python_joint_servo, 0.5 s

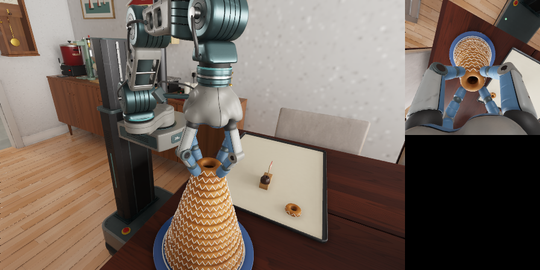R joints 73 -48 28 67 -1 85 -97, 514 -342 254, 0 0 -100, 29 96 0, 50, tips 0 -34 157, 35 0 157, 0 35 157, -34 0 157. Torso joints 529. Base. Camera 684 -660 478, -46 78 -41, 85 52 4
arm.servo_j([1.267, -0.837, 0.493, 1.167, -0.019, 1.482, -1.693])
arm.gripper.move(0.050)
arm.move_thumb(0.000, -0.034, 0.157)
arm.move_index(0.035, 0.000, 0.157)
arm.move_middle(0.000, 0.035, 0.157)
arm.move_ring(-0.034, 0.000, 0.157)
torso.move(0.529)
base.move(0.000, 0.000, 0.000)

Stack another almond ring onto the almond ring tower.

arm.servo_j([1.159, -0.734, 0.452, 1.116, -0.006, 1.575, -1.701])
arm.gripper.move(0.079)
arm.move_thumb(0.000, -0.050, 0.157)
arm.move_index(0.050, 0.000, 0.157)
arm.move_middle(0.000, 0.050, 0.157)
arm.move_ring(-0.050, 0.000, 0.157)
